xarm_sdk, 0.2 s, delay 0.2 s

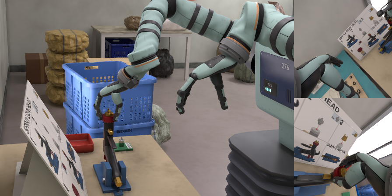R 549 -155 977, 0 0 -100, 81 -58 0, 30, tips 15 19 104, 21 59 105, 5 63 105. L 420 203 1110, 0 0 -100, -100 0 0, 81, tips 13 10 103, 18 -89 104, 3 -90 105. Base. Camera 763 948 1350, -27 -92 -27, -96 27 4
right.set_servo_cartesian([549.4, -155.2, 977.2, 180.0, 0.1, 54.4])
right.set_gripper_position(316)
right.move_thumb(15.2, 18.6, 104.1)
right.move_index(21.3, 59.4, 104.9)
right.move_middle(4.9, 62.9, 104.7)
left.set_servo_cartesian([419.5, 202.9, 1110.4, 179.8, -0.3, -90.0])
left.set_gripper_position(850)
left.move_thumb(12.7, 10.3, 103.3)
left.move_index(17.8, -89.0, 104.3)
left.move_middle(3.4, -89.5, 105.3)
base.move(0.0, 0.0, 0.0)

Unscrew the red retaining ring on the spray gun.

right.set_servo_cartesian([545.8, -158.3, 978.2, 179.9, 0.1, 92.2])
right.set_gripper_position(157)
right.move_thumb(15.4, 52.3, 90.1)
right.move_index(17.8, 42.2, 99.7)
right.move_middle(4.5, 45.2, 98.4)
left.set_servo_cartesian([418.5, 201.2, 1111.1, 180.0, -0.1, -89.9])
base.move(-0.1, -0.1, 0.0)
